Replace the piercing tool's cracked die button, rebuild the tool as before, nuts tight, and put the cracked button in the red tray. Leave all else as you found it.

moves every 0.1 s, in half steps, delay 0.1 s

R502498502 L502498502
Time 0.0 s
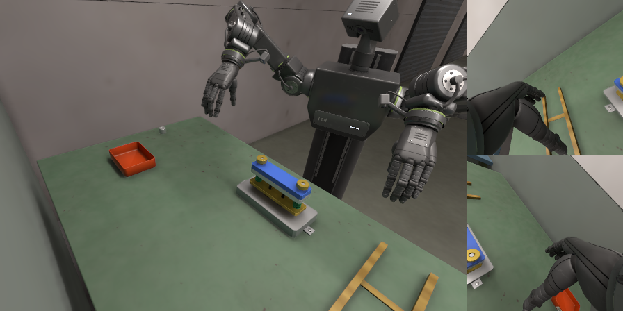C533 R498567413500600500449500414081t513490603i518589604m503590605r489590602l476588586e509519509 L585576350500600500551500586081t513510603i518411604m503410605r489410602l476412586e673532379

hold
Li501500500r500509501l500502501
Lm501500500r500536496l502520506
L502500500i502500500m502500500r502554473l505545497
Lr502544457l506552473
Lr502521462l504533460
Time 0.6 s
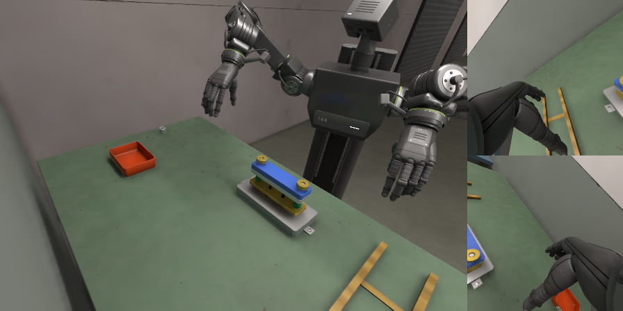C533 R498567413500600500449500414081t513490603i518589604m503590605r489590602l476588586e509519509 L585576350500600500551500586081t513510603i519411604m504410605r489446597l478434591e673532379

hold
Ll500500488
Lr500500498l501500498
Lr500499496l500500498
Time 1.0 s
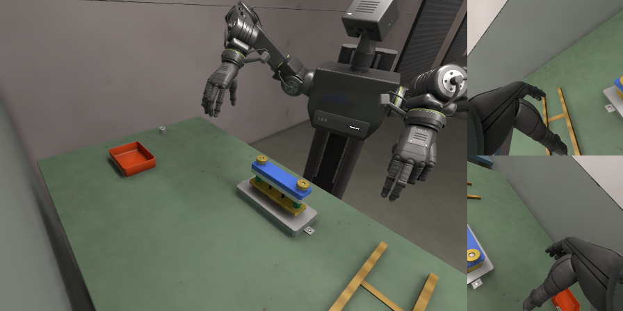C533 R498567413500600500449500414081t513490603i518589604m503590605r489590602l476588586e509519509 L585576350500600500551500586081t513511603i520411604m505410605r491467559l482468552e673532379

Ri501500500r500491501l500498501 Lr500500498
Rm501500500r500464495l502480506
Ri502500500m502500500r502446473l505455497 Lr500499499
Rr502456456l506448473 Lr500499499
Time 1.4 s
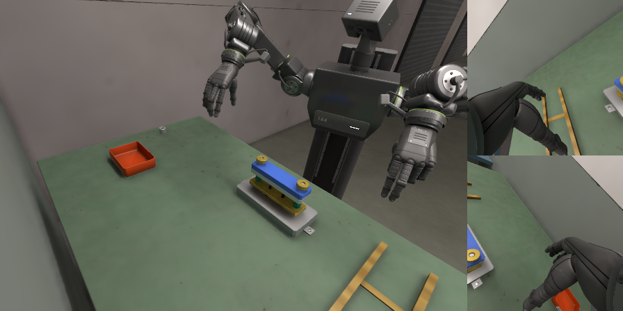C533 R498567413500600500449500414081t513490603i519589604m504590605r489566601l477576590e509519509 L585576350500600500551500586081t513511603i520411604m505410605r492467557l482467551e673532379

Rl503468461
Rl502489470
Rl500500486
Rr500501496l501500495
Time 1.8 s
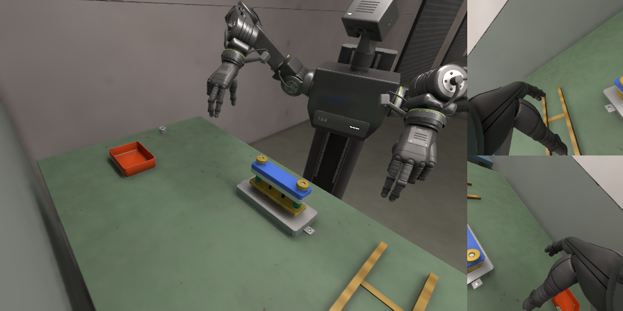C533 R498567413500600500449500414081t513489603i520589604m505590605r491533560l482532554e509519509 L585576350500600500551500586081t513511603i520411604m505410605r492466556l482467550e673532379

hold
R495496507498502500500r500501497
R483492517498504500500
R468488533496508499500e501508531
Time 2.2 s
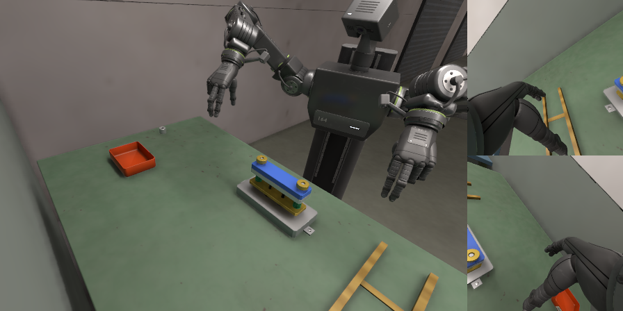C533 R497567413500600500448500414081t513489603i520589604m505590605r491534556l482533550e509519509 L585576350500600500551500586081t513511603i520411604m505410605r492466556l482467550e673532379

R455486547492512499500e502510545
R442486561491514496500e502516557
R434488571489516494500e498528567
R431494579487516492500e497540575
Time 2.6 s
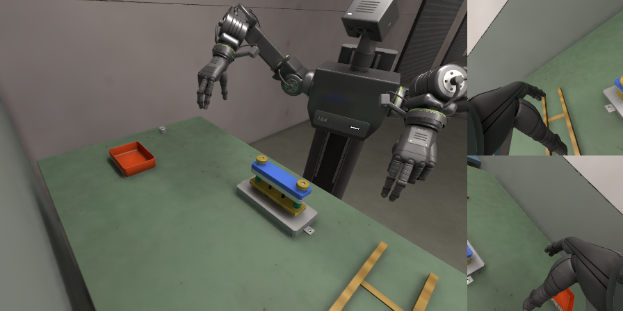C533 R491565419501600496444497417081t513489603i520589604m505590605r491534556l482533550e509521517 L585576350500600500551500586081t513511603i520411604m505410605r492466556l482467550e673532379

R432502585486516489500e496552579
R436514586482514485500e496562579
R445528580481512482500e492578576
R457542568480506478500e488590565
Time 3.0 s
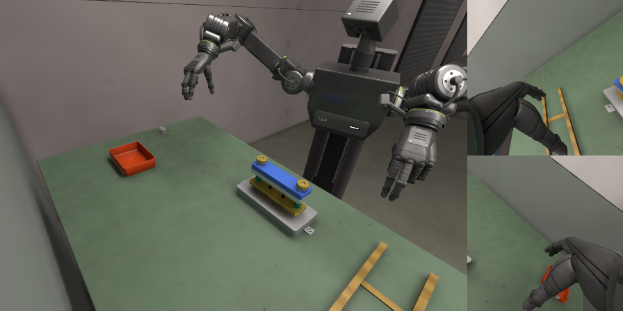C533 R478566435508599485435494424081t513489603i520589604m505590605r491534556l482533550e508530530 L585576350500600500551500586081t513511603i520411604m505410605r492466556l482467550e673532379

R475554548480500476500e481604549
R492564523480492474500e476608530
R514568492480482476500e470612509
R533566461482474478500e464608485
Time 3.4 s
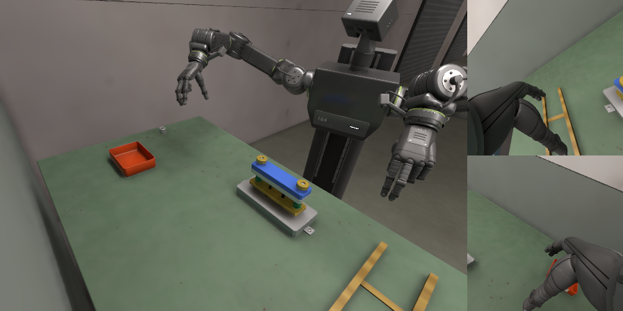C533 R474573442520594474434494425081t513489603i520589604m505590605r491534556l482533550e506546540 L585576350500600500551500586081t513511603i520411604m505410605r492466556l482467550e673532379

R556558435483464481500e456602460
R576546414484458485500
R595532399485452491500e456576419 Le500500500
R609518392488448500500e458552405 Le496500499
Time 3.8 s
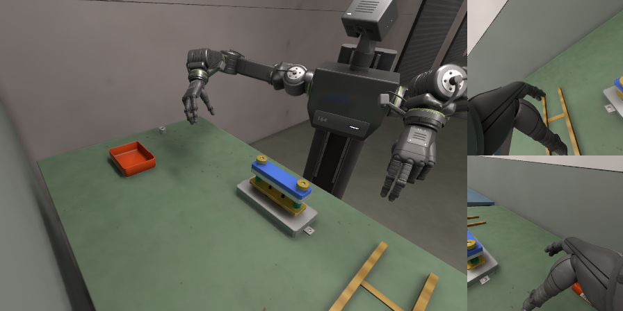C533 R483584431538587470451492413081t513489603i520589604m505590605r491534556l482533550e500564536 L585576350500600500551500586081t513511603i520411604m505410605r492466556l482467550e673532379

R619502389490444508500e460522393 Le496500499
R624492396495442515500e468496386 Le496500499
R624486409498444522500e475474390 Le496500499
R617482424499448528500e484456396
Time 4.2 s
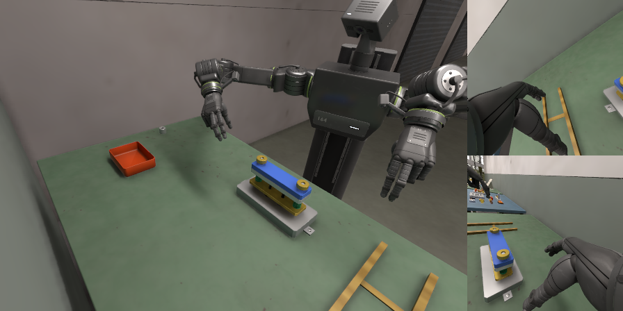C533 R502586412543588479482486403081t513489603i520589604m505590605r491534556l482533550e493570519 L585576350500600500551500586081t513511603i520411604m505410605r492466556l482467550e673532379

R605482438502454533500e492438407
R590482453504458535500e501428417
R573484464505464538500e507426428
R557486476505470538500e513426441
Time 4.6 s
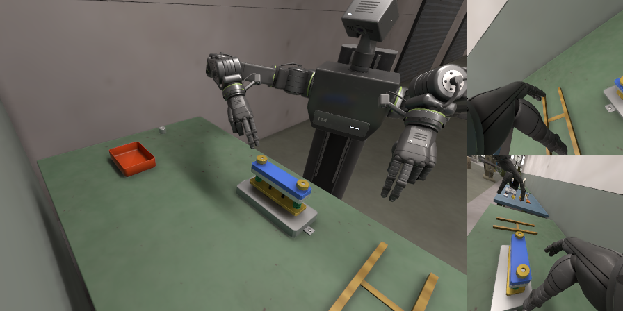C533 R519583402530595491512487401081t513489603i520589604m505590605r491534556l482533550e491561502 L585576350500600500551500586081t513511603i520411604m505410605r492466556l482467550e673532379

R544486483506476536500e517426452
R530488489506480532500e519432463
R521488494505484527500e519440471
R513492496504488523500e518450479
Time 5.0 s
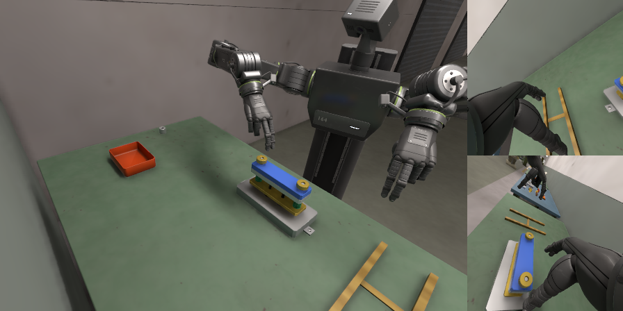C533 R526581399511599498528495404081t513489603i520589604m505590605r491534556l482533550e493549494 L585576350500600500551500586081t513511603i520411604m505410605r492466556l482467550e673531379

R506494499503492519500e515462486
R504496501
hold
R502498502
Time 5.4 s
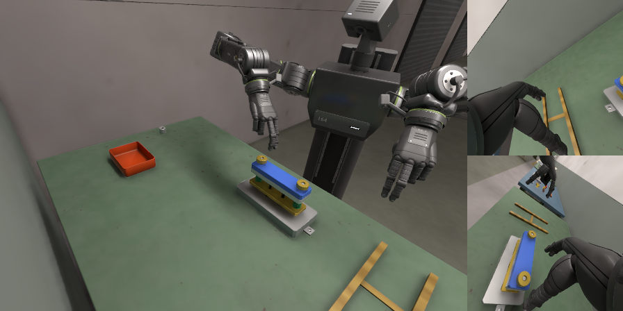C533 R526581398501600500532500405081t513489603i520589604m505590605r491534556l482533550e496541491 L585576350500600500551500586081t513511603i520411604m505410605r492466556l482467550e673532379

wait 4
R504498503
hold
hold
R502498502
hold
hold
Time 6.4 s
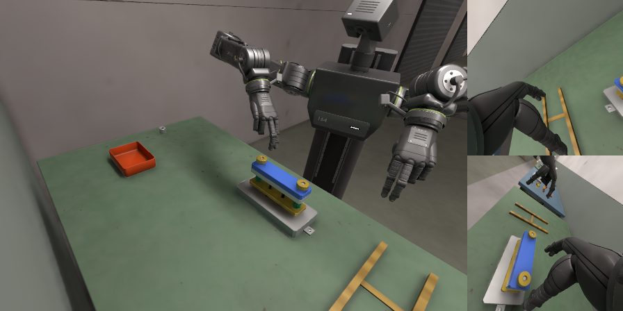C533 R527580399501600500532500405081t513489603i520589604m505590605r491534556l482533550e496541491 L585576350500600500551500586081t513511603i520411604m505410605r492466556l482467550e673532379

R502516502500500502500t500505501i500492501m500495500 L483500513500510500500t500495501i500508501m500505500
R502536502t500510501i500487501m500489500 L462504528500522500500t500490501i500513501m500511500
R502562502i500493501m500488500 L433510545500530500500i500507501m500512500
R500576502t500506500i500496500m500495500e493522495 L412516557500532500500t500494500i500504500m500505500
R500574502t500505500i500497500m500496500e495518495 L397522567500532502500t500495500i500503500m500504500
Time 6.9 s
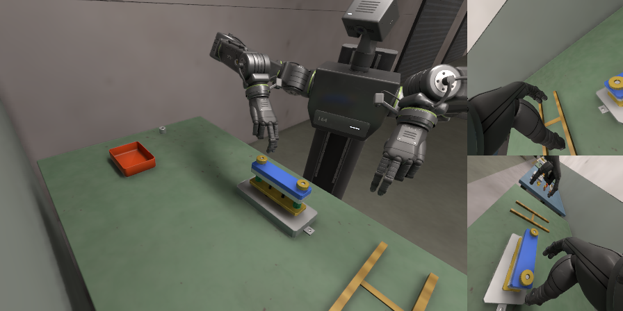C533 R527585399500600500532500405069t513498604i520578606m505580605r491534556l482533550e495543491 L580576353500600500559500581069t513502604i520422606m505420605r492466556l482467550e670532378

R501562504t500512501i500493500m500495500r500500499l500500499 L392528572500534502500t500488501i500507500m500505500r500500499l500500499
R503538505t500503500i500499500m500498500r500500499 L394540572500534502500t500497500i500501500m500502500r500500499e407506496
R502518502t500511500i500496500m500495500 L400550567500534502500t500489500i500504500m500505500e409514496
Rt500496500i500502500m500501500r500500501 L421564555500534502500t500504500i500498500m500499500r500500501e426526493
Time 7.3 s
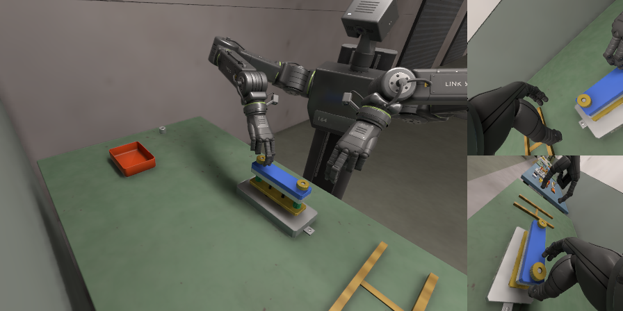C533 R526596399500600500532500405055t513507605i520574606m505575605r491534555l482533550e494546491 L562581364500600500574500568055t513493605i520426606m505425605r492466555l482467550e655532377

Rt500496500m500501500r500500501l500500501 L442572540500532502500t500504500r500500501e447538488
L469570523500522502500e468538488
R504498501 L488560510e482530489
L499538504
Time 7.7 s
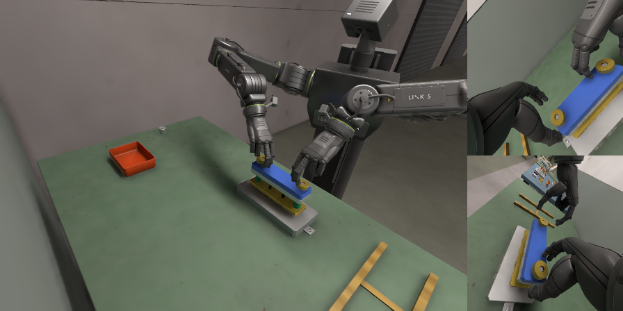C533 R526597399500600500532500405059t513504605i520575606m505575605r491534556l482533550e494546491 L550592372500600500585500553059t513496605i520425606m505424605r492466556l482467550e645536376

hold
hold
hold
hold
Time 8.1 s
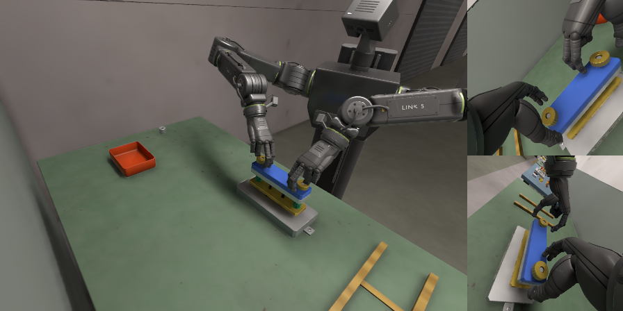C533 R526597399500600500532500405060t513503605i520576606m505576605r491534556l482533550e494546491 L550597372500600500585500552060t513497605i520424606m505424605r492466556l482467550e644538375

hold
hold
L506498501
hold
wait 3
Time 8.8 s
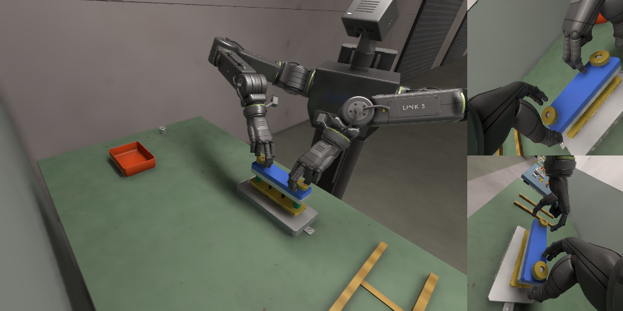C533 R526597399500600500532500405060t513503605i520576606m505576605r491534556l482533550e494546491 L550597372500600500585500552060t513497605i520424606m505424605r492466556l482467550e645538375

R496502467 L465502500
R492506433 L433506498
R502506419 L422508484
R523504431 L439506465
R545498463 L476500451
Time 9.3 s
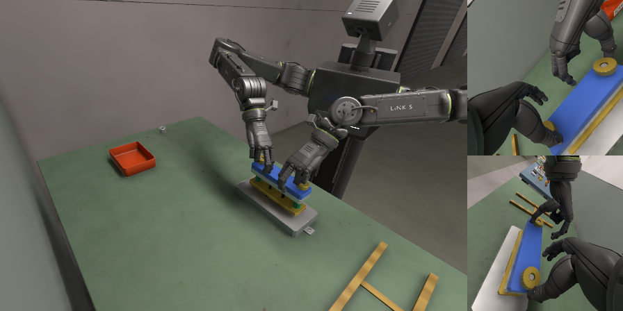C533 R525598391500600500532501405063t512500604i520576606m505576605r491534556l482533550e495546483 L542598372500600500585500552063t514500605i520424606m505424605r492466556l482467550e636540376

R560498495t503506501 L514498446t496494500
R552498528t507506501e504484509 L546498461t493494500e537502488
R532498550t513502501 L563500489t489498500e551492489
R496500556t518496501 L556500526t490505499e541486495
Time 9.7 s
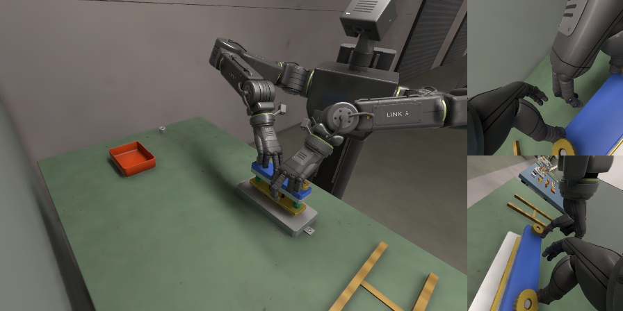C533 R531598387500600500533500406054t500509603i520576606m505576605r491534556l482533550e497544478 L539598364500600500585500553054t519491605i520424606m505424605r492466556l482467550e636543376

R466500545t515487501 L531498554500502500500t494509499e518486501
R445500512t507484500 L490496557t498508499
R447502476t500486499 L456500541t500506500
R476502451t497490499 L446502505t503503500
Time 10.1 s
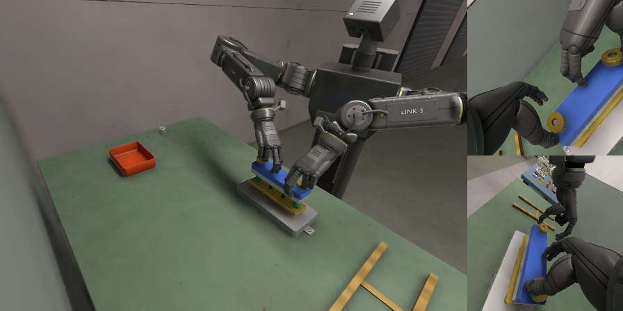C533 R530598394499600500532500405057t524506604i520576606m505576605r491534556l482533550e496545485 L547598369499600500585501552060t507497604i520424606m505424605r492466556l482467550e641540375

R510502445t494498500 L452502473t505498501
R541500463t492505501 L481502448t503494501
R559498486t492513502 L513500439t500493501
R558498519t499517502e505480507 L547500456t497493500
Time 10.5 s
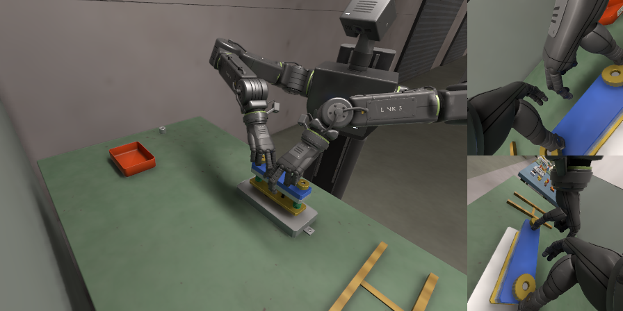C533 R526598388500600500532500405076t513487602i520576606m505576605r491534556l482533550e497545479 L537598370501600500586499552066t515502604i520424606m505424605r492466556l482467550e633543377

R539498546t510515502 L566498485t492497500
R502498555t518509502 L558496527t492503499e539482497
R471498548t524500503 L532494557t496507499
R454500518t522487503 L491494559t498506499
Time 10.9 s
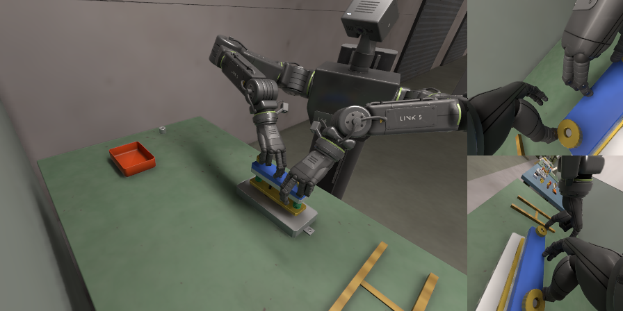C533 R533598390499600500534500406043t498520601i520576606m505576605r491534556l482533550e497543481 L545599363500600501585500552055t511492605i520424606m505424605r492466556l482467550e641542375

R448506485t513477503 L458498543t500505500
R471506460t504469503 L442502506t502503500
R500506455t496465502 L447502476t504499501
R531506475t490463500e515488460 L474502453t502494501
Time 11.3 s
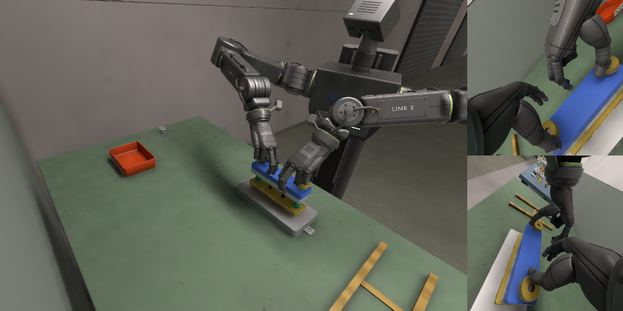C533 R527597389500600500532500405039t530524601i520576606m505576605r491534556l482533550e496545482 L543598371500600500585500552067t510504604i520424606m505424605r492466556l482467550e636541377

R546508502t493467497e511482482 L506500444t496492501
R541506534t489472496 L540500460t491491501
R521504555t488475495 L559500486t486494500
R488500555t485482495 L555502522t484503499
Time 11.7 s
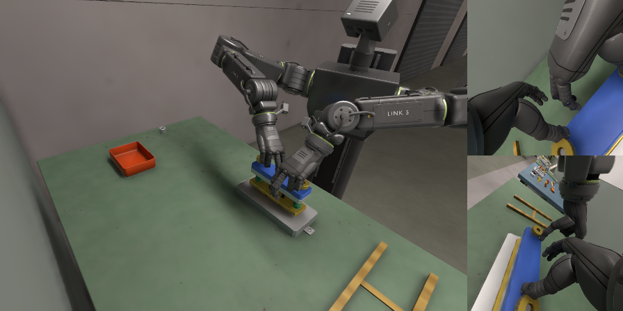C533 R532597386500600500532500405060t525504605i520576606m505576605r491534556l482533550e498542478 L539597365500600501585499552059t526496604i520424606m505424605r492466556l482467550e635543376

R463498538t488494497 L534504549t488513499e524484500
R454496506t497512503 L498502555t497518500
R458498476t501518504 L466498543t504516500
R483498456t503517504 L450498509t509509500
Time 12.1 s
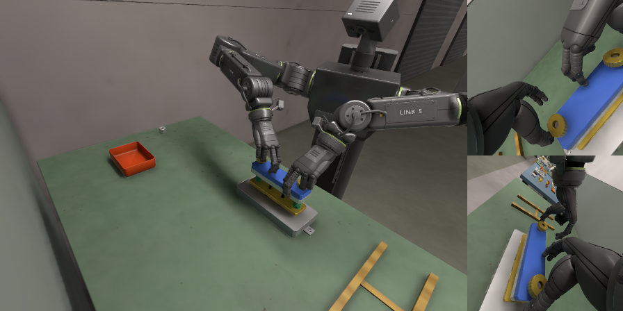C533 R529598393500600500532500405078t510485601i520576606m505576605r491534556l482533550e495545485 L546598369500600500585500552057t501494603i520424606m505424605r492466556l482467550e641540375

R511502449e518490444 L449500477t511502501
R541500467t502508501 L476500451t508495501
R558500492t504510501 L510500443t502492501
R552498528t507509501 L544498459t496492501
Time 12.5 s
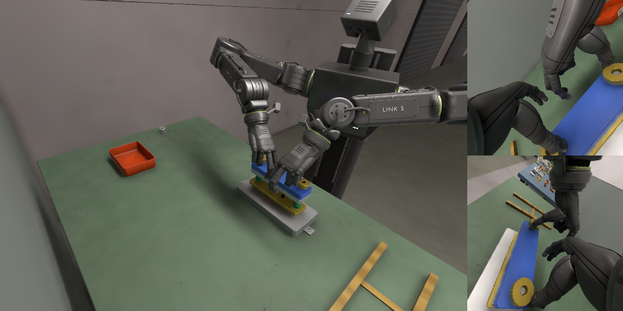C533 R527598387500600500532500405066t507498603i520576606m505576605r491534556l482533550e497544479 L538598369501600500585499552069t518506603i520424606m505424605r492466556l482467550e633542377

R534498551t513506502 L563500487t491493501e551496487
R498500555t518498502 L557500520e544486494
R470502543t516488502 L538504548t488513500
R451502514t508481501 L500504557t487524500
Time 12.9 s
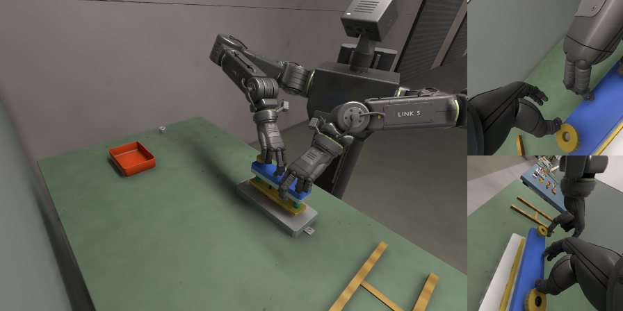C533 R533597391499600500533500406042t513521604i520576606m505576605r491534556l482533550e497542482 L544597364500600501585500553040t519477603i520424606m505424605r492466556l482467550e640541375

R450502483t499479500 L465506549t497529500
R473502459t495481499 L445502514t503519499
R501502447t489488499 L445502476t506509500
R533502463t487500501e518484456 L475502449t506501501
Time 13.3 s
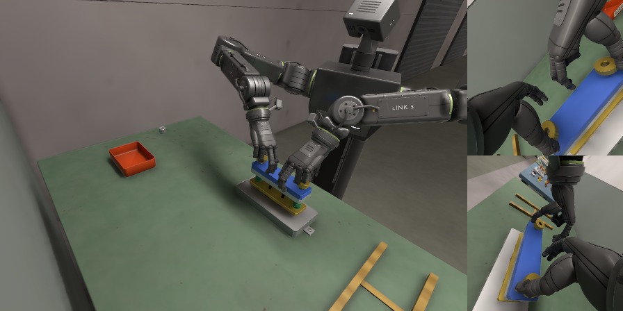C533 R528597392500600500532500405063t533500603i520576606m505576605r491534556l482533550e496545483 L544597372500600500585500552066t504503602i520424606m505424605r492466556l482467550e636541376

R553500485t484508503 L511502439t503495501
R546498514t482516504 L545502455t497491501e539500489
R526498537t481517503 L560502480t492490501
R490500545t484514501 L552502514t484490502
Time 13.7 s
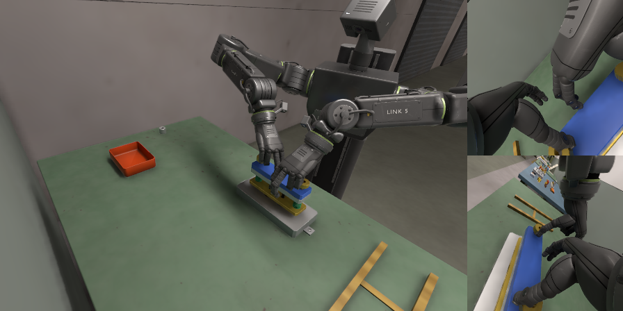C533 R532597388500600500532500405071t525493603i520576606m505576605r491534556l482533550e498542478 L540597366500600501585499552071t531507602i520424606m505424605r492466556l482467550e635543376

R463500536t484511499 L534502537t479491502
R451502503t485506499 L499504540t478491502
R452502471 L466502530t483493500
R477502449t484507499e510500457 L449502503t484494499
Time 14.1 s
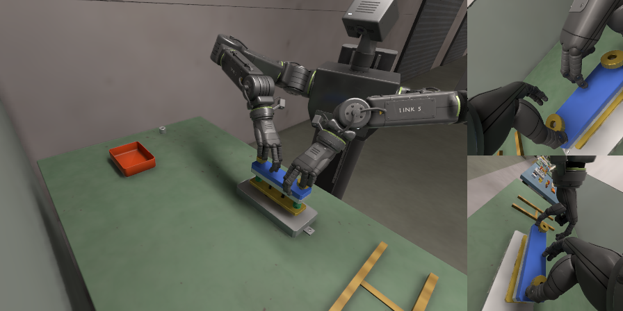C533 R530597394500600500532500405061t517502604i520576606m505576605r491534556l482533550e496544485 L546597370500600500585500553062t517499604i520424606m505424605r492466556l482467550e640541375

R512502443t490510499e518488444 L452502471t490493499
R547500466t502501501 L481500446t490491499
R562496495t509496502 L515500438
R555496532t510495501 L551500456t490498499e543504485
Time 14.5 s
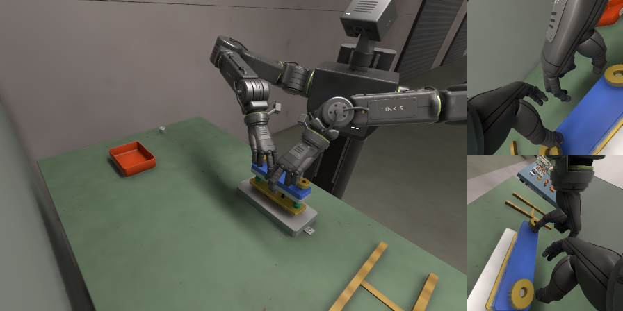C533 R528598386500600500532500405055t502508603i520576606m505576605r491534556l482533550e498543478 L537597368501600500585499552057t512493604i520424606m505424605r492466556l482467550e633542377

R531496563t509495501 L569496490t501502500e559488488
R484492576t509493500 L566490538t508505501e558478494
R444490573t505491500 L550486572t509505501e542474502
R442490549t502493499 L529490566t507504501
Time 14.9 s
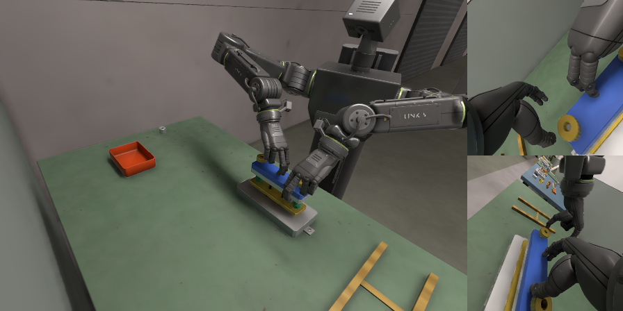C533 R535597391499600500533500405054t513509605i520576606m505576605r491534556l482533550e497541483 L545597363500600500585500552055t504492603i520424606m505424605r492466556l482467550e642541375

R465496524t499498500
Rt498501500
hold
hold
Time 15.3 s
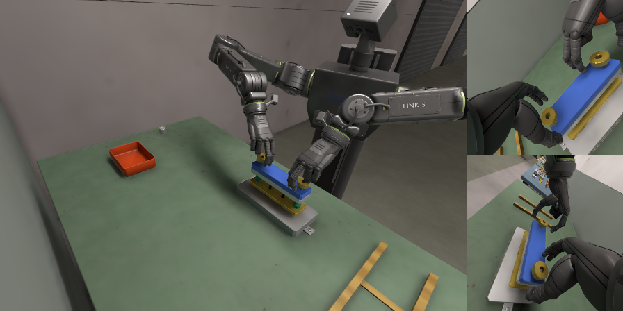C533 R526596399500600500532500405062t514501604i520576606m505576605r491534556l482533550e495544491 L550596372500600500585500552060t512497604i520424606m505424605r492466556l482467550e645539375

Rt499501500
hold
L502498502
L500498502
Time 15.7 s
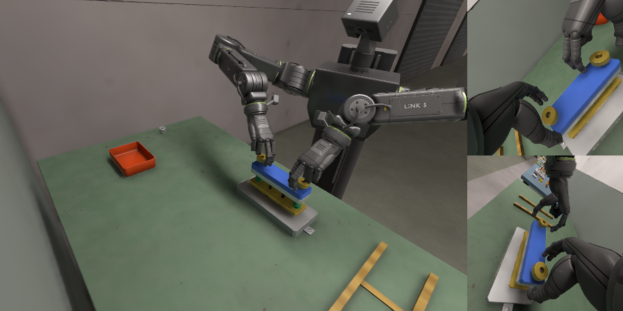C533 R527596399500600500532500405061t513503604i520576606m505576605r491534556l482533550e495544491 L550596372500600500585500552060t512497604i520424606m505424605r492466556l482467550e645538375

hold
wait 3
R506504487 L491506494
R509510473 L478510488
R498510455 L458510495
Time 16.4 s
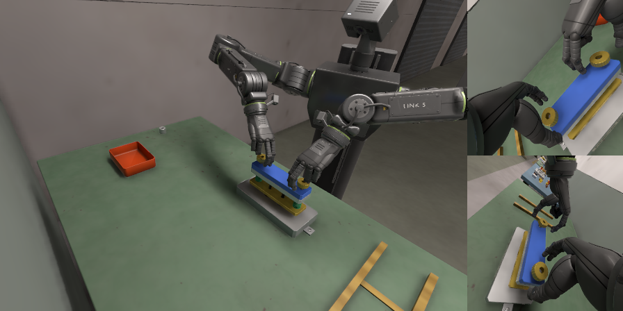C533 R527596398500600500532500405061t513503604i520576606m505576605r491534556l482533550e495544490 L550596372500600500585500552060t512497604i520424606m505424605r492466556l482467550e644539375

R488506445 L445506502
R496500442 L444502494
R517498448e519490442 L452500475
R544500467t501506501 L482500452t498496500
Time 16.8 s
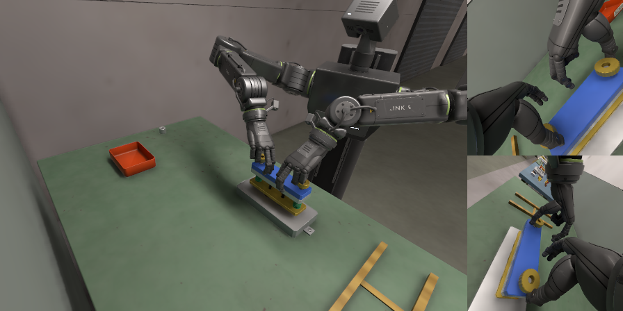C533 R526597391500600500532500405065t513498604i520576606m505576605r491534556l482533550e496544483 L543597372500600500586499552063t514500604i520424606m505424605r492466556l482467550e636541376

R560498495t504507501 L514498446
R554498528t507507501 L547498464t496499500e537500488
R531498554t512503501 L562498495t495503500
R492498557t510496501 L554498530t496506500
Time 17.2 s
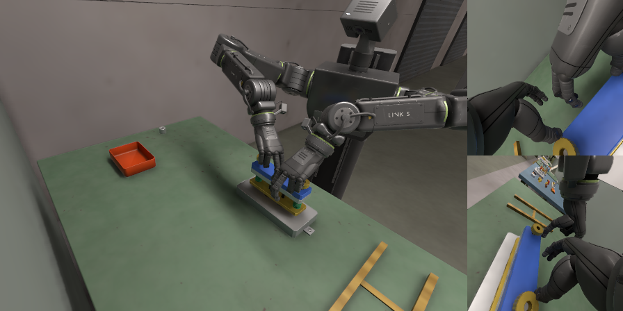C533 R532597387500600500533500406054t507510604i520576606m505576605r491534556l482533550e498541478 L540598363500600501585499552054t514491605i520424606m505424605r492466556l482467550e636543376

R460498544t505493500 L527498554t500507500
R444500506t501494500 L486500552t502505500
R452502473t497495499e501508484 L459502537t503502500
R481502450t494499500 L449502503t503500500
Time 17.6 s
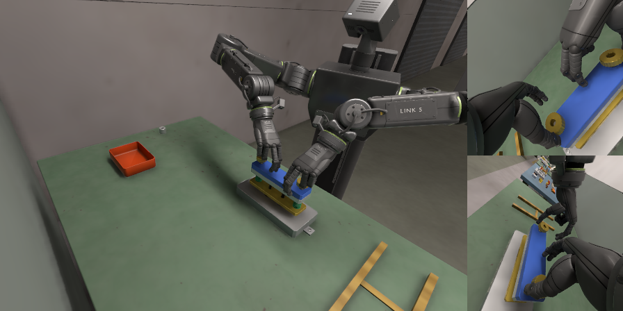C533 R529597394500600500532500405061t520502605i520576606m505576605r491534556l482533550e496543485 L546597370500600500585500552063t509500604i520424606m505424605r492466556l482467550e640541375

R516500446t495504500 L456500474t502497500
R547498466t498505500 L486498453t500496500
R562498497t502506501 L517498448t498496500e512510492
R551498532 L547498466t495498500
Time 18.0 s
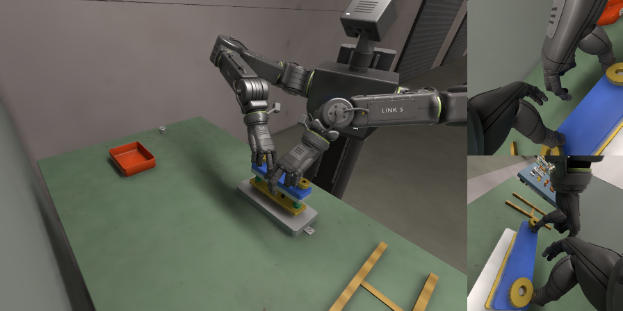C533 R526597387500600500532500405064t510500604i520576606m505576605r491534556l482533550e498543478 L538598369501600500585499552063t516500604i520424606m505424605r492466556l482467550e633543377

R529498556t508498501 L560498495t493503500
R492498557t506494500 L552498530t495508499
R460500542t502490499 L527498554t499509499
R446500507t498492499 L488500553t501506500
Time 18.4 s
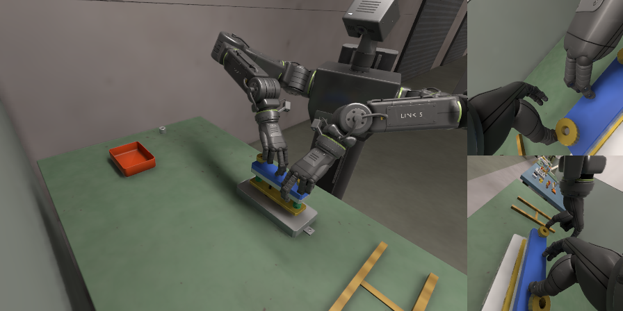C533 R534597390499600500532500405053t516511605i520576606m505576605r491534556l482533550e497541482 L544597364500600501585500552055t510492605i520424606m505424605r492466556l482467550e640542375

R452502473t496495499e501510482 L461502538t503502500
R483502450t495499500 L451502503e449504513
R516500446t496502500 L458500474t502497500
R549498466t499503500 L485498450t500496501
